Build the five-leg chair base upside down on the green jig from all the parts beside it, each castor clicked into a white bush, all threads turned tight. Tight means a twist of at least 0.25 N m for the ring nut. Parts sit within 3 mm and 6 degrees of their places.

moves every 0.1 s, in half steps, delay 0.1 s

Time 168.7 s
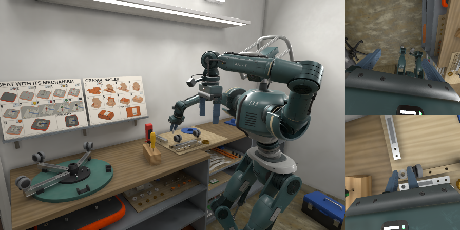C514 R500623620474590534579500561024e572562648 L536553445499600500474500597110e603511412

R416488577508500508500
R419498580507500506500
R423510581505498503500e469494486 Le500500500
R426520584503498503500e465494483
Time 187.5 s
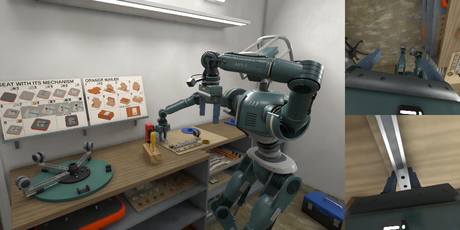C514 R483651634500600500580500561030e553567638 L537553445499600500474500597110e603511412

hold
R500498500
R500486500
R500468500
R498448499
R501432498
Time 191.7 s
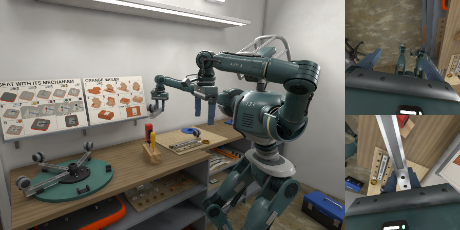C514 R479585606500600500404500529030e548552633 L530553440499600499474500597110e598511408

B543517499
B548519499
R498498499498500499500 B553521500
B557523500
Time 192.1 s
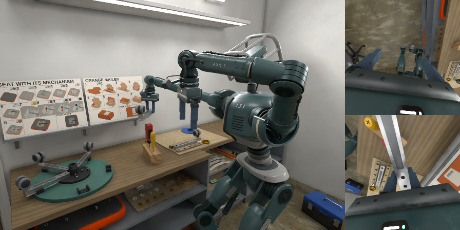C514 R462585594500600500404500529030e532552622 L513553428499600499475500597110e582511396

B560524500
R501498498 B562525499
B564526499
B564526500
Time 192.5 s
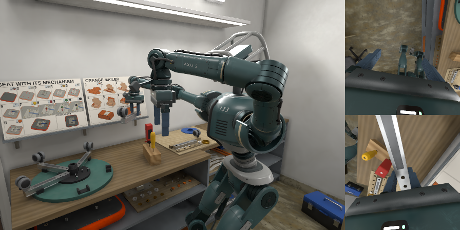C514 R439585576500600500404500529030e509552604 L489553410499600499475500597110e559511379

B563525500
B563525499
B560524499
B556523500
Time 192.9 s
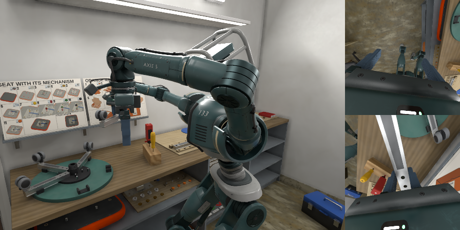C514 R414585558500600500404500529030e485552586 L465553392499600500475500597110e534511361

B552521500
B547519500
B542517500
B535514500
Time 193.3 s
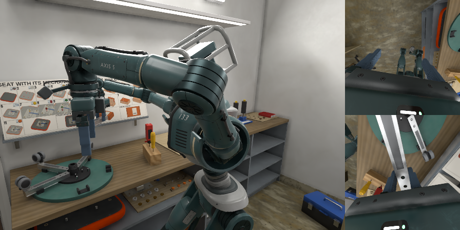C514 R395585544500600500404500529030e464552571 L445553377500600500475500597110e514511345

B529511499
B522509499
B515506500
B507503501
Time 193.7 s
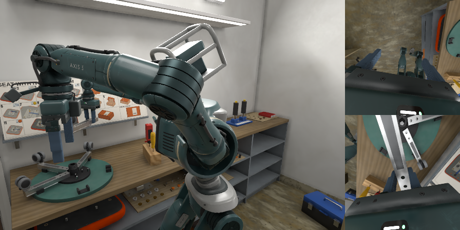C514 R385585536500600500404500529030e453552562 L435553370500600500475500597110e502511337

hold
hold
hold
hold
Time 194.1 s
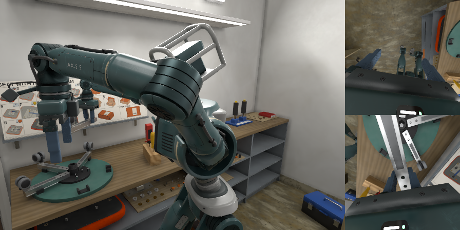C514 R384585536500600500404500529030e451552561 L435553369499600500475500597110e501511336

hold
hold
R501506496498490501500
R503516490498476501500
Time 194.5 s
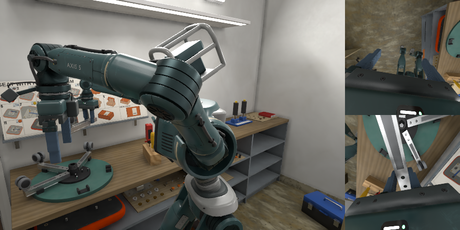C514 R384585535500600500404500528030e451552561 L434553369499600500475500597110e501511336

R502530484498456499500
R504542478498440499500
R505550472498432501500
R505550472498430501500
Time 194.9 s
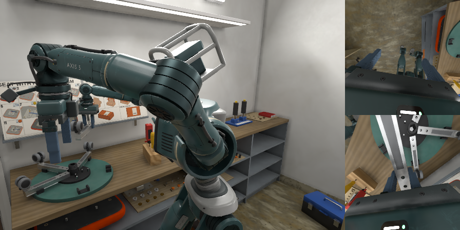C514 R384594531500600500400500491030e452554562 L434553369499600500475500597110e501511336

R503550472498430499500
R503552472498428499500
R505552472498428499500e495508497
R505552472498428499500e495506497
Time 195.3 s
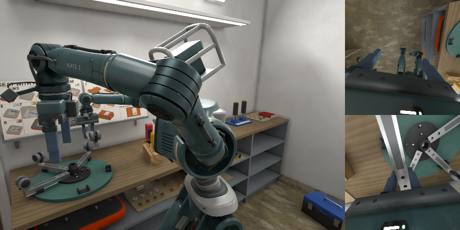C514 R385606525500600500420500440030e451557562 L434553369499600500475500597110e501511336

R505550472498428499500e489510493
R505552472498428499500e491510494
R505552472498428499500
R505550472499428498500
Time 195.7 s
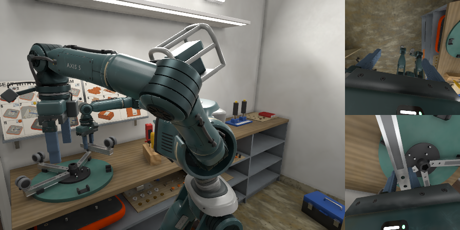C514 R386618519499600500464499407030e450559561 L434553369499600500475500597110e501511336

R505550472499428498500
R505552472499430498500
R506560479499440498500
R504564485501456498500
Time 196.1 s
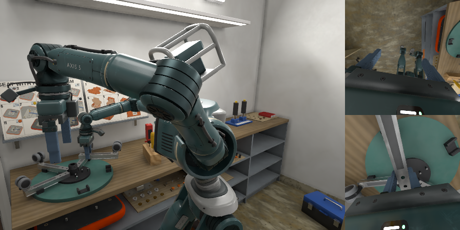C514 R387630513499600499518499402030e447562559 L434553369499600500475500597110e501511336

R502554492501478498500e487508488
R501536496500494500500
R500514500
R502504501501500498500
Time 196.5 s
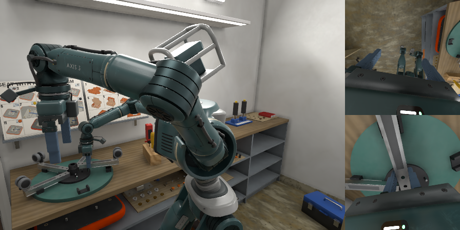C514 R387641512498600499532499405030e445565557 L434553369499600500475500597110e501512336

R502498501501500496500
hold
R500496500503500497500
hold
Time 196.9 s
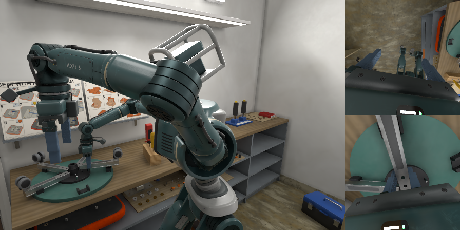C514 R387641512500600499532499405030e445565557 L434553369499600500475500597110e501512336

hold
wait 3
R504498501
hold
hold
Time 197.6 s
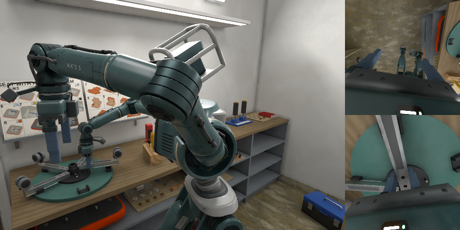C514 R387641512500600500532500405030e445565556 L434553369499600500475500597110e501512336

hold
R498504501
R494508500
R496506501
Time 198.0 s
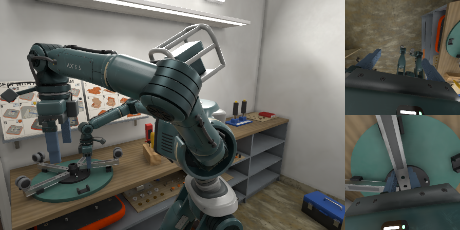C514 R387641512500600500532500405030e445565556 L434553369499600500475500597110e501512336

R498504499
R500504500
R502506501
R502510501
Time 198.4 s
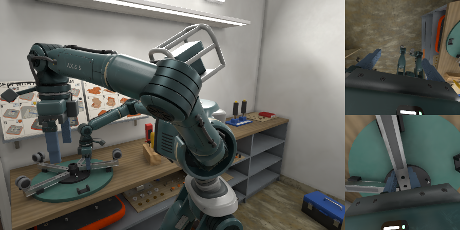C514 R386643512500600500532500405030e444566556 L434553369499600500475500597110e501512336

R502514501
R504510501
R504502501
hold
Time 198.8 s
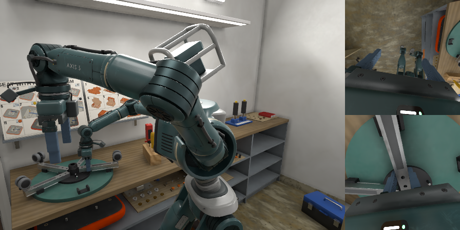C514 R386645512499600500532500405030e444567555 L434553369499600500475500597110e501512336

hold
R504510501
R504518501
R504514501
hold
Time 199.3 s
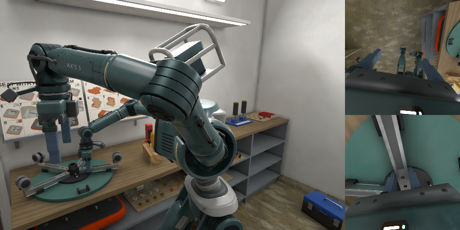C514 R386647512499600500532500405030e444568555 L434553369499600500475500597110e501512336

hold
hold
R504506501500500500513
hold
hold
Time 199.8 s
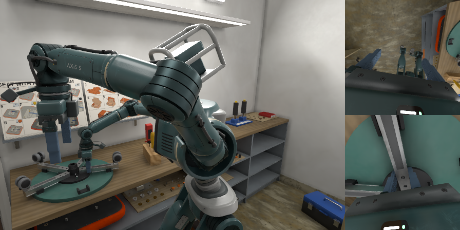C514 R386648512500600500532500405032e443568555 L434553369499600500475500597110e501512336

hold
R500492500
R500476500
R502456499500506500500
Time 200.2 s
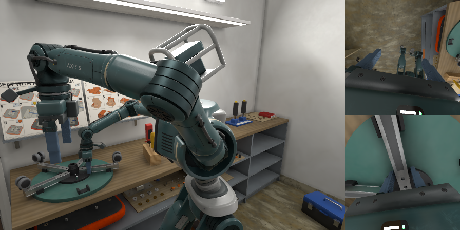C514 R387648512500600500532500405043e444568555 L434553369499600500475500597110e501512336

R507440496501514498500
R516444486501532498500
R531466475501556496500
R542484467501570496500
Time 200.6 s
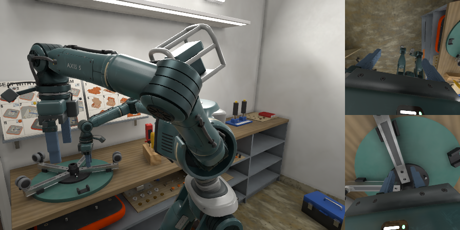C514 R389637510501600500520500402043e445565557 L434553369499600500475500597110e501512336

R544492466501574496500e501490502
R545494464499576496500
R543494464497576495500
R544496466497576495500
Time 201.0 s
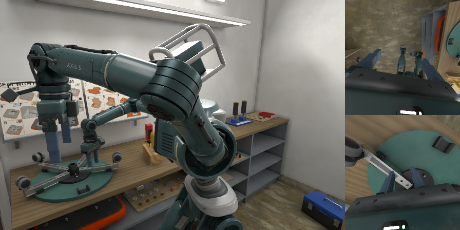C514 R398634503503600499466500406043e446563558 L434553369499600500475500597110e501511336

R544496466497576495500
R542494466497576497500
R541494463497578497500
R541494463497578497500
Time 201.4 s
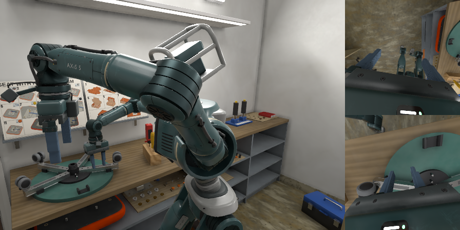C514 R408633495504600494420500440043e448564559 L434553369499600500475500597110e501512336

R542494466496576499500e505498503
R540494467496574499500e505496505
R540496467494572498500e502500501
R532496471496562501500
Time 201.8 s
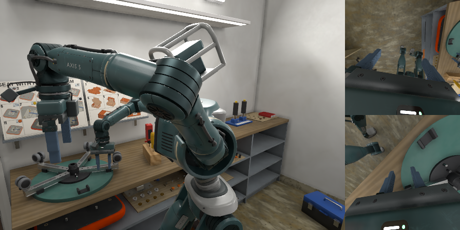C514 R417631488500599489400500494043e449564560 L434553369499600500475500597110e501511335

R522496481498544501500
R511498488498524499500
R505500495
R502500499500502500500
